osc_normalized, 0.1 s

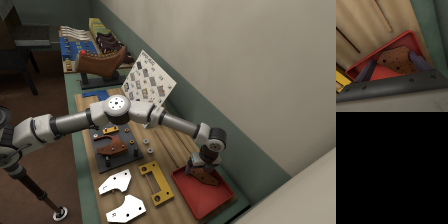R 881 -216 30, 0 1 -100, 97 -23 0, 95. Base. Camera 533 -443 649, 39 65 -65, 91 -40 15

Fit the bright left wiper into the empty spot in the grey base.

[0.001, 0.000, 0.076, 0.000, 0.000, 0.000, -0.82, 0.000, 0.000, 0.000]
